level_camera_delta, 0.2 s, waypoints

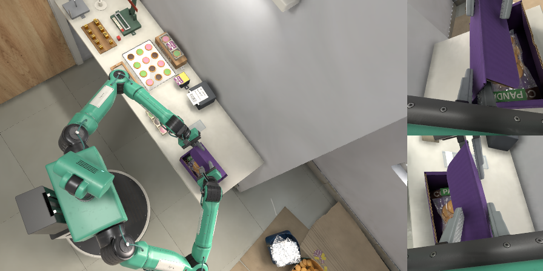R 251 1586 318, -2 69 73, 73 -48 48, 38. L 229 1621 412, 70 58 -42, -72 57 -40, 8. Base. Camera 1762, 14 95 29, 99 -15 0

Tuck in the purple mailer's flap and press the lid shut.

R502499501500501499487 L499501498500501501499 B500500500
